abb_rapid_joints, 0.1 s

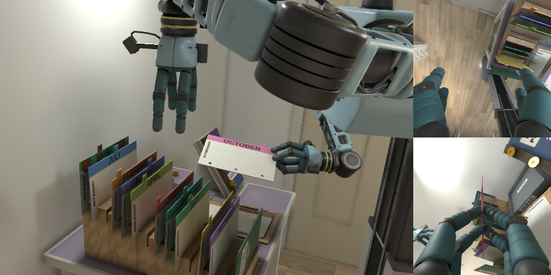R joints 3 62 -111 106 77 105 115, 192 -254 216, 99 14 8, 12 -30 -95, 0, tips 18 -5 130, 19 6 130, -19 6 131, -19 -5 131. L joints 98 58 -80 115 -79 103 -32, 415 217 461, 0 0 -100, 0 -100 0, 112, tips 19 66 131, 19 -66 131, -19 -66 131, -19 66 131. Torso joints 870. Base. Camera 301 895 663, 8 -94 -33, -99 -11 6
T_ROB_R: MoveAbsJ [2.8,61.8,-110.6,105.8,77.1,105.4,115.2], vmax, fine, tool0;
T_ROB_R: g_MoveTo 0.0;
T_ROB_R: Set_thumb [18.4,-5.4,130.1];
T_ROB_R: Set_index [18.6,6.1,130.3];
T_ROB_R: Set_middle [-18.6,6.5,130.5];
T_ROB_R: Set_ring [-18.6,-5.1,130.5];
T_ROB_L: MoveAbsJ [98.1,58.1,-80.0,114.9,-78.7,103.4,-31.5], vmax, fine, tool0;
T_ROB_L: g_MoveTo 111.7;
T_ROB_L: Set_thumb [18.6,66.1,131.0];
T_ROB_L: Set_index [18.6,-66.1,131.0];
T_ROB_L: Set_middle [-18.6,-66.1,131.0];
T_ROB_L: Set_ring [-18.6,66.1,131.0];
Set_torso [869.6];
Set_base [0.0,0.0,0.0];

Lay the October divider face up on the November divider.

T_ROB_R: MoveAbsJ [-6.3,52.6,-100.9,94.4,83.6,105.6,126.4], vmax, fine, tool0;
T_ROB_R: Set_thumb [18.4,15.7,117.5];
T_ROB_R: Set_index [18.6,-24.7,107.6];
T_ROB_R: Set_middle [-18.6,-26.0,107.2];
T_ROB_R: Set_ring [-18.6,26.9,106.6];
T_ROB_L: MoveAbsJ [98.1,58.2,-80.1,115.0,-78.8,103.4,-31.5], vmax, fine, tool0;
Set_base [-0.1,0.0,0.0];
